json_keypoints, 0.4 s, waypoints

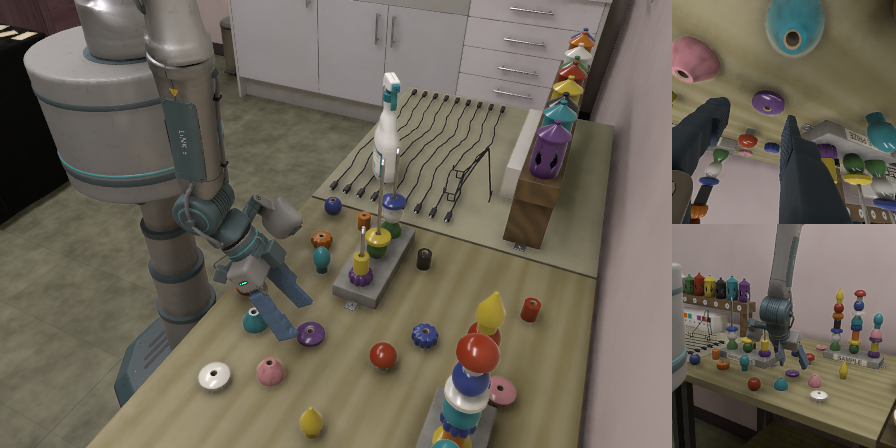R 493 -168 60, 55 20 -81, -26 96 6, 64. Base. Camera 829 -688 731, -36 69 -62, 89 46 0
{"arm": {"points": [428.0, -192.0, 157.4, 504.4, -208.6, 57.1, 482.5, -127.6, 62.3]}, "base": [0.0, 0.0, 0.000]}

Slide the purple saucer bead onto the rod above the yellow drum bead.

{"arm": {"points": [454.5, -187.0, 116.9, 530.9, -203.7, 16.6, 509.1, -122.7, 21.7]}, "base": [0.2, -0.2, 0.000]}
